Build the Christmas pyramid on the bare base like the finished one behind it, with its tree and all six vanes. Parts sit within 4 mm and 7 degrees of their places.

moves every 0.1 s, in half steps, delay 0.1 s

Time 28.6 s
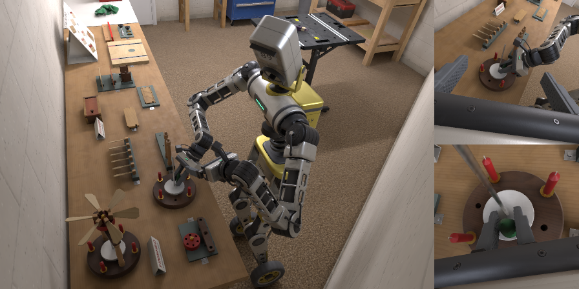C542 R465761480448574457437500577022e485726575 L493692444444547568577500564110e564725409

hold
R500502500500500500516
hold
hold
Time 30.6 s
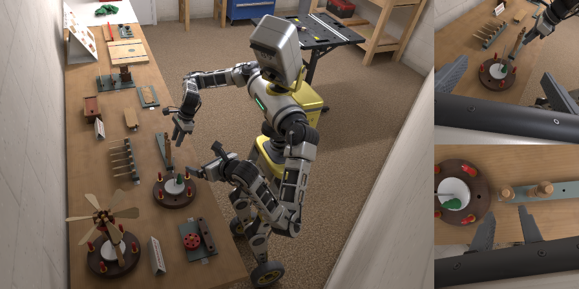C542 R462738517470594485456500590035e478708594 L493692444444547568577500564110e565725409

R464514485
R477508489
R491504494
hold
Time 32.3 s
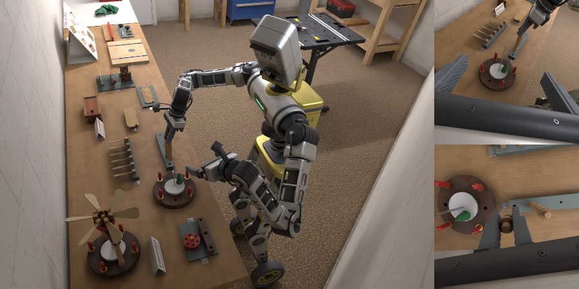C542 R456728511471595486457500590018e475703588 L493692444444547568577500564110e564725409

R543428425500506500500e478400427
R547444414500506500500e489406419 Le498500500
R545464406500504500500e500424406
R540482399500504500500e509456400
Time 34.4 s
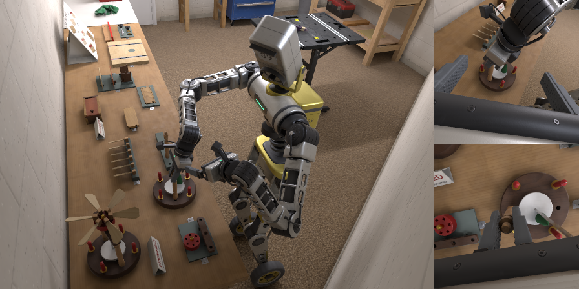C542 R465736463470595488466500594018e478687541 L493692444444547568577500564110e564726409

R500508500
R500510500
R500512500
R500514500
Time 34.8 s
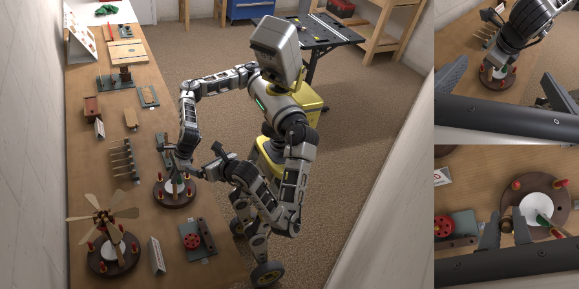C542 R465738463470595489466500594018e478688541 L493692444444547568577500564110e564726409

R500512500
R500508500
hold
hold
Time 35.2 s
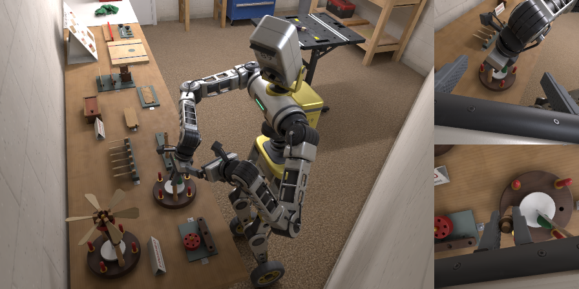C542 R465741463470595489466500594018e478689541 L493692444444547568577500564110e564726409

R500500500500500502513
hold
hold
hold
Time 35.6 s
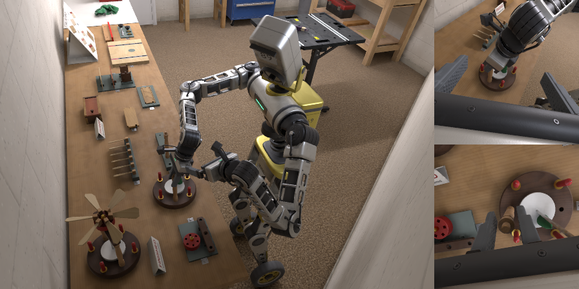C542 R465741463469594489466500594031e478689541 L493692444444547568577500564110e564726409

R502500500
R515492505
R531484512
R542476526
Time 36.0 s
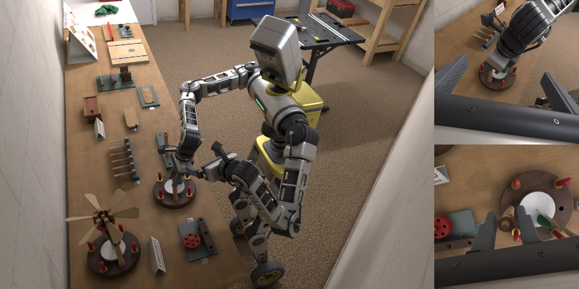C542 R467739464469594489466500594031e478689542 L493692444444547568577500564110e564725409

R546474541502498498500
R528480566502494498500
R504488587500492500505
R486496605500490500500
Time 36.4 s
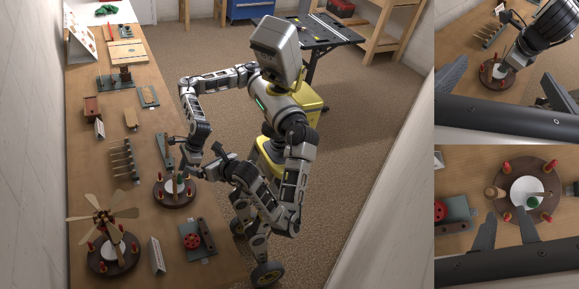C542 R474735472470595488464500593031e475687549 L493692444444547568577500564110e564726409

R477502613502488500500
R474504616502488498500
R472502616500488498500
R474502618500488500500
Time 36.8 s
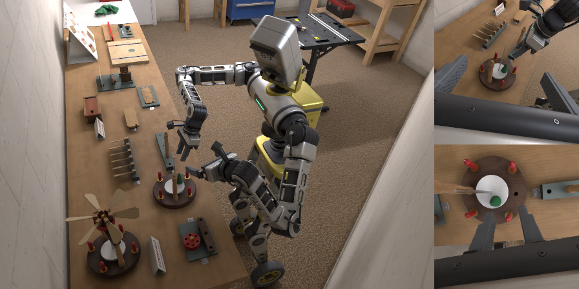C542 R469735498471594485455500589036e471688581 L493692444444547568577500564110e564726409

R476504616502488500500
R474504610502488500500
R470504598500488500500
R465510567500492500500
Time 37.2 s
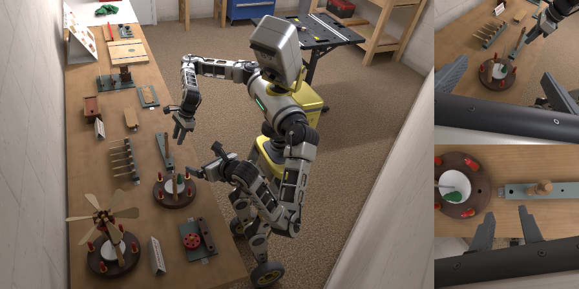C542 R464735520472594483448500586036e476688601 L493692444444547568577500564110e564726409

R460516531500494500500
R454520497
R455520481 L500500498
R467516478
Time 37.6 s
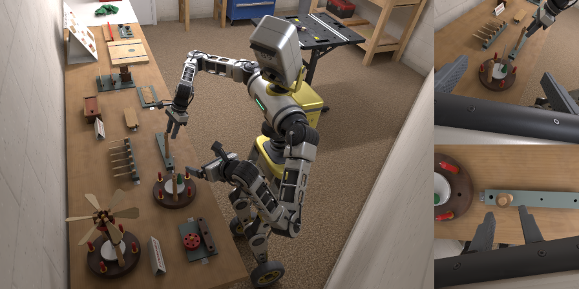C542 R455738528473594481444500583036e480689610 L493692444444547568577500564110e564726409

R479508486e490494480
R490504492e496496491
Re500500498
R500500500
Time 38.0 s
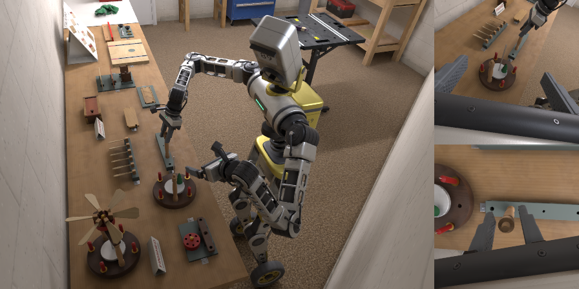C542 R450741525473594482444500583036e478690606 L493692444444547568577500564110e564725409

hold
hold
hold
R500500500500500500464
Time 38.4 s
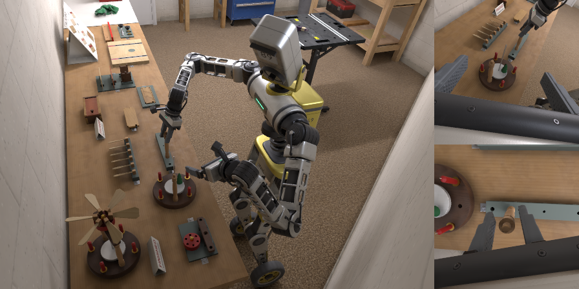C542 R450741525473594481444500583036e478690606 L493692444444547568577500564110e565725409

hold
hold
hold
R500492500
R500478500
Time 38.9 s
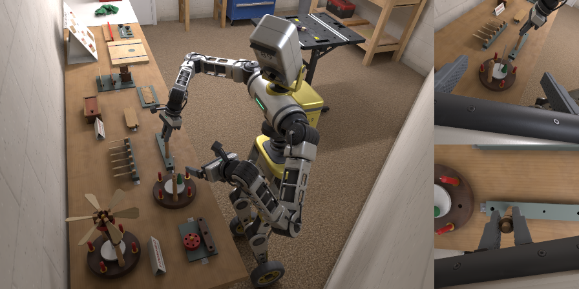C542 R450740525473594481444500583017e478689606 L493692444444547568577500564110e565725409

R503464493
R506456480500502500500
R513462454502504500500
R521476426502506500500
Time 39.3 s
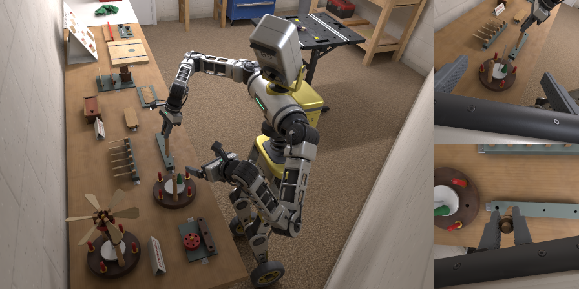C542 R451733522473594482445500583017e477687604 L493691444444547568577500564110e565725409

R527488406500506500500
R530496400498506500500
R529504408498506500500
R523514426e492500422
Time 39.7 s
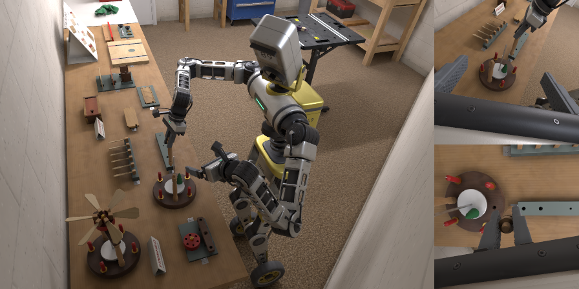C542 R457731502472595483449500586017e472686586 L493692444444547568577500564110e565725409

R514520450500502500500
R507518476
R505514493
hold
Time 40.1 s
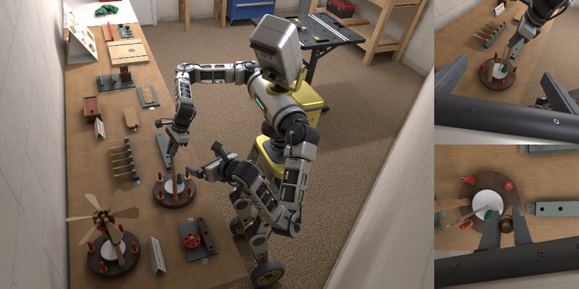C542 R460734493472595484450500587017e471687574 L493692444444547568577500564110e565725409

R500502500
hold
hold
R500506500
R500512500
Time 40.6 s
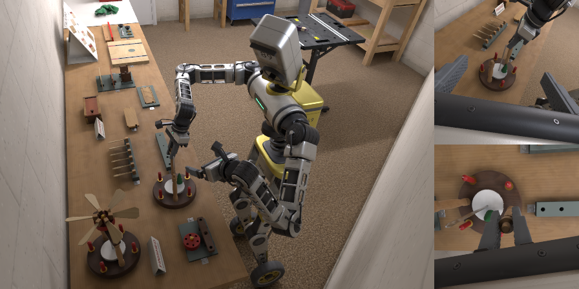C542 R460735493472594483450500587017e471687574 L493692444444547568577500564110e565725409

R500512500
R500508500
R500508500
R500510500
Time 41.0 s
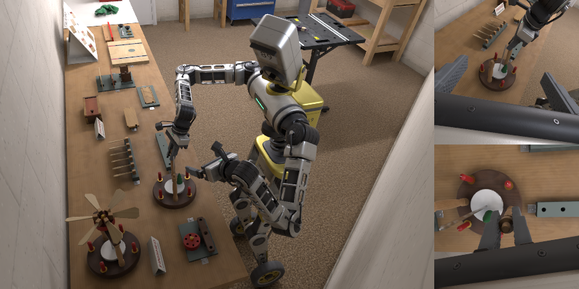C542 R460737493472595484450500587017e471688574 L493692444444547568577500564110e565725410

R500512500
R500514500
R500512500
R500508500
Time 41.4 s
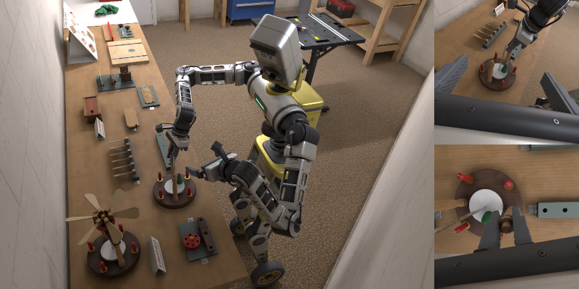C542 R460740493472594483450500587017e471690574 L493692444444547568577500564110e565725410

hold
hold
R500500500500500500513 L503528487491504496460
R500498500 L507560474480506492460e534492485
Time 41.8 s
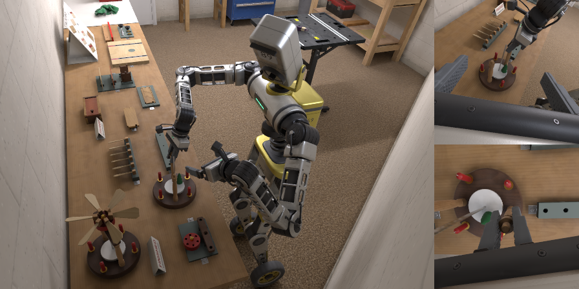C542 R460741493472594483450500587018e471690574 L493692444444548568577501563110e565725410

R500480500 L510594459468510486460e552482475
R498460500 L513616448461514482460
R490452502500502500500 L517626443457516479467e543480483
R474458503500504498495 L518628443456516477500e541470479
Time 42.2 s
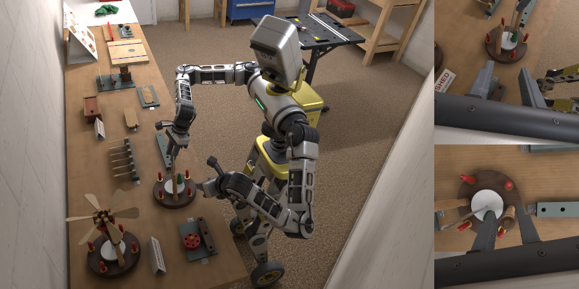C542 R460735493472594483450500587030e471688574 L496713435457569558583506556035e573723406

R450490507502506498500 L518628441458516476500e529474484
R428522507501508496500 L518624439458518476500
R416546510501510494500 L516620441460520476500
R412552511503512495500 L517610445464518477500
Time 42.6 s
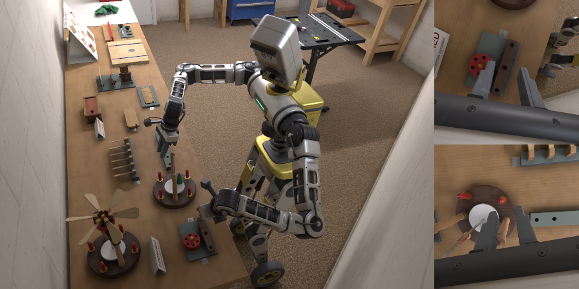C542 R445736495474596486456501590025e471688574 L500744421480592535591504540035e579718403

R412554511503510495500 L514584458473514481500
R412552509501510496500 L509554474483510487500
R414552510501510496500 L503524487
R421548511502510498500
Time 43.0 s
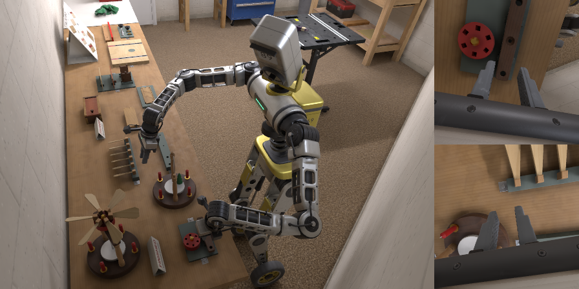C542 R429746496477597489462501592025e471691569 L503757414492597523595500533035e577719403

R440536507502508498500 L500500500
R462522504502506500500
R482510500
hold
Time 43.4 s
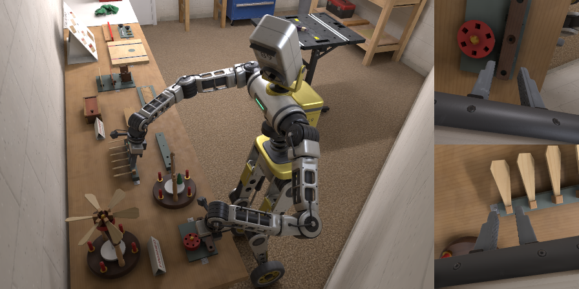C542 R417753498478597492467500594025e473694560 L503757414492597523594500533035e577719403

R500500500
hold
L500502500
L500514500
